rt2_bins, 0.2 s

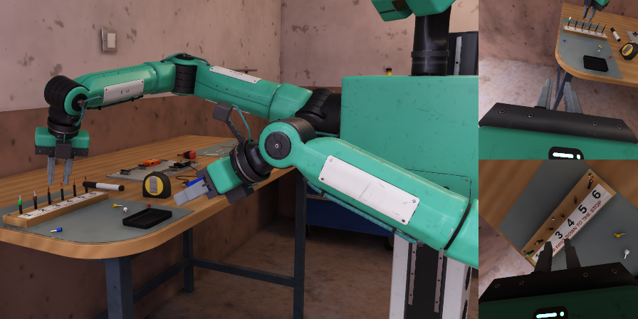R 523 -692 929, -4 -35 -94, -88 46 -13, 22. L 557 -250 968, 15 -85 -50, -99 -17 0, 22. Camera 1104 266 1179, -79 -59 -19, -60 80 0

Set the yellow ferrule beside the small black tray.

0 111 139 121 144 120 63 204 128 128 128 128 128 128 205
